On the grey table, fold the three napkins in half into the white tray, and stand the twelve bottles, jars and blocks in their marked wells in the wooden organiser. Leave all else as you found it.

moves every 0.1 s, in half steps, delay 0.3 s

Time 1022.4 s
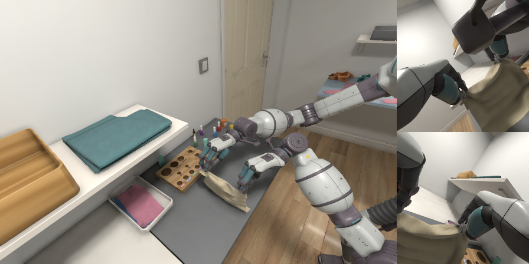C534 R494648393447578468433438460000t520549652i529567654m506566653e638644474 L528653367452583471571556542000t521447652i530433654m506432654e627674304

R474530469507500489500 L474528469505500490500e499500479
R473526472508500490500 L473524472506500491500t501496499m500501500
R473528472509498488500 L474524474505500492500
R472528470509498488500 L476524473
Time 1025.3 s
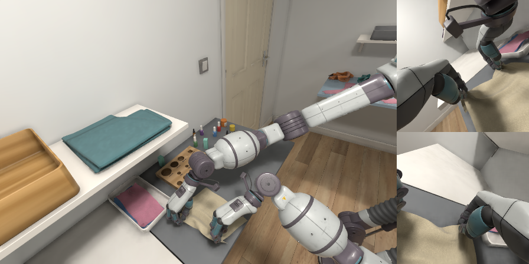C534 R464684360492600495416491446000t520549652i529567654m506566653e592624425 L501676337465591479579541547000t521447652i530433654m506433654e624671286

Rt501487501i500512500m500512501
Rt500487502i500512501
Rt500493501i500506501
hold
hold
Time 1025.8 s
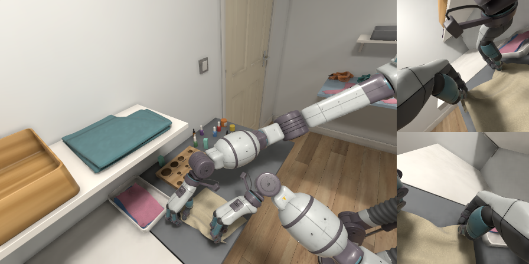C534 R464684360492600495416491446015t521541653i530576654m506577654e592624425 L501676337465591479579541547000t521447652i530433654m506433654e624671286

hold
hold
R499502498502502499500t500499500i500501500m500501500e495490503 L500504500502500499500
R497502499e491486505 L501510502503502498500
R498498501t500497500i500503500m500503500 L503514505504502495500
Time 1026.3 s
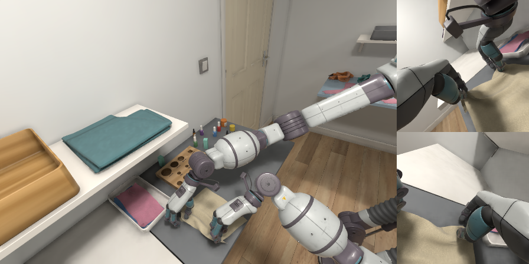C534 R464684360492600495416491446023t521536653i530579655m506579654e592624425 L501676337465591479579541547000t521447652i530433654m506433654e624671286

R499494503t500499500i500501500m500501500 L507516507506500491500
R499488503t500496500i500504500m500504500 L509514511509500488500
R499484503t500499500i500501500m500501500 L510514513508500486500
R503484505t500496500i500504500m500504500 L510512513508500486500
